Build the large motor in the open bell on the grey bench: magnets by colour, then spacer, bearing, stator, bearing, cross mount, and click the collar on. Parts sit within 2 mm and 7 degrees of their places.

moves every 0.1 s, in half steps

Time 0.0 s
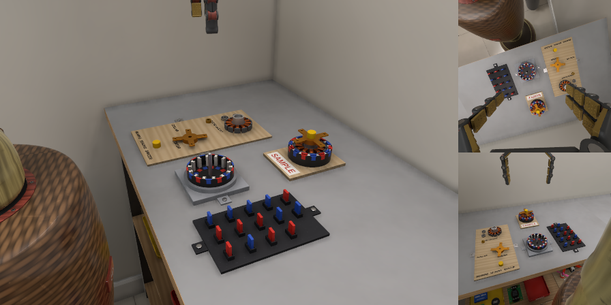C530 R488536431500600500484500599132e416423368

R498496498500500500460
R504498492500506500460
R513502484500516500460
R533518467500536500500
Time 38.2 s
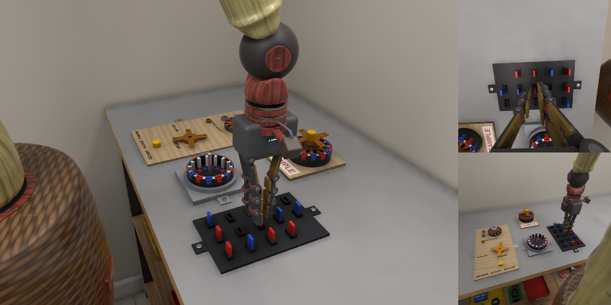C530 R512605382499600500409499459014e460445371

R500508498500500498486
hold
hold
hold
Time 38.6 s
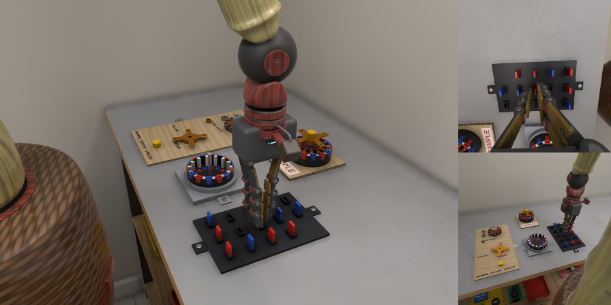C530 R512606382500600500409500459013e461445371

hold
hold
hold
hold
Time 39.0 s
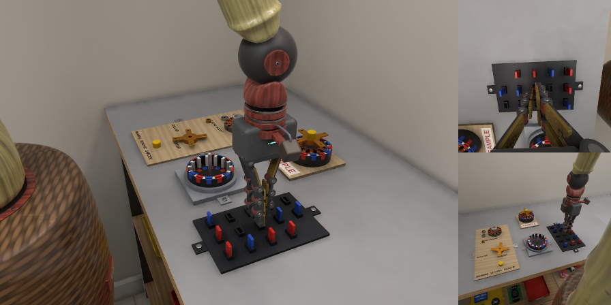C530 R512606382500600500409500459004e461445371

hold
hold
R498494498
R498482498
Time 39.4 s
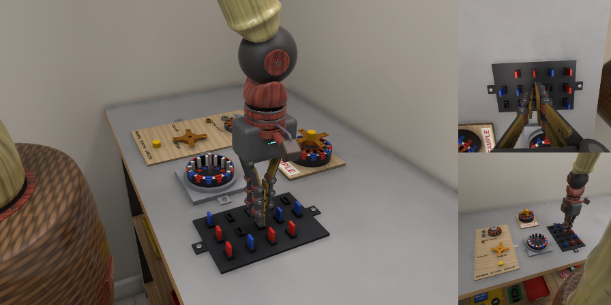C530 R512606382500600500409500459004e461445371

R496466500
R481442515502502500500
R459428534502506500500
R438438558500510500500
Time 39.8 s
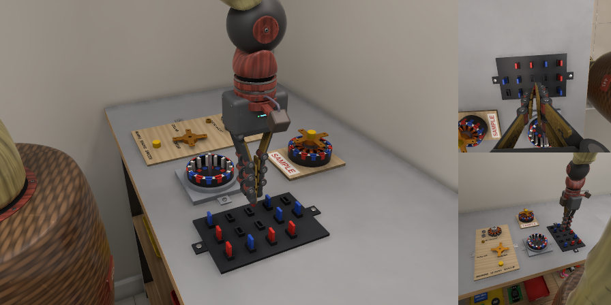C530 R507594387501600500408501461004e451439370

R421460577500514500500
R413482585500516500500
R413494585502516502500
R413498583504514502500
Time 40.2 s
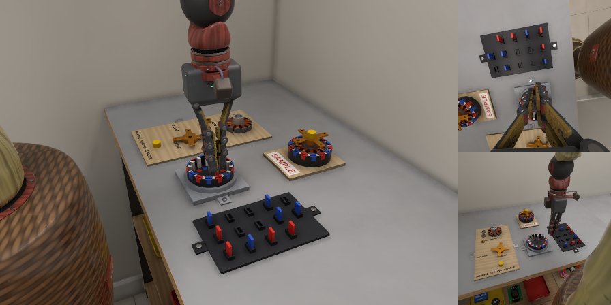C530 R490591405502600499404502471004e439434376

R417500579504514502500
R430504563504512500500
R452512544502508502500
R475520521502504502500
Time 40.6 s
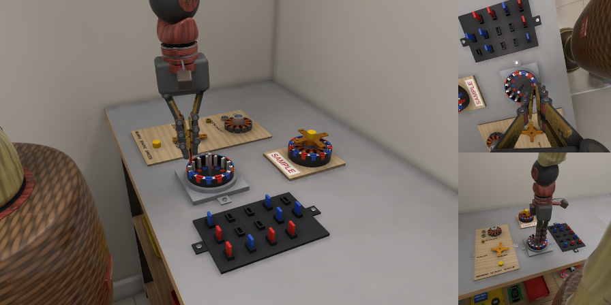C530 R478592416503600500403502478004e433434381

R492526506
R498518498
hold
hold
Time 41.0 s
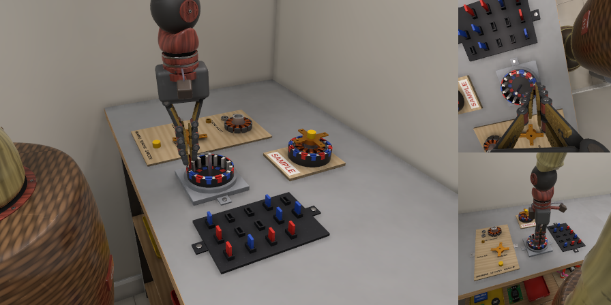C530 R477596417502600500402502479004e435436383

hold
R498498498
hold
hold
